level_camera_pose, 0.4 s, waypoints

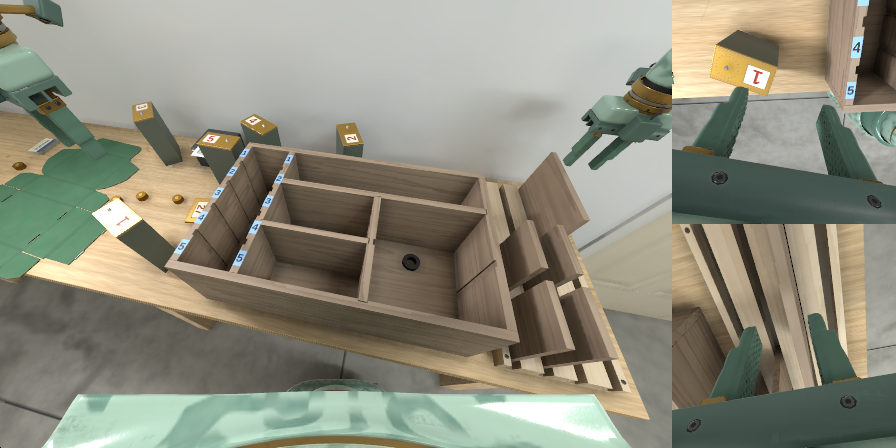R 520 334 401, -2 100 0, 98 2 -22, 40. L -378 219 303, 1 100 0, 88 -1 -47, 58. Base. Head 0 54. Camera 548, 0 81 58, 100 0 0
R630583350498600500598502478040 L406555326501600500588499453058 B500500500 E500500

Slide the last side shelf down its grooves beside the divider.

R632589348498600500598502479040
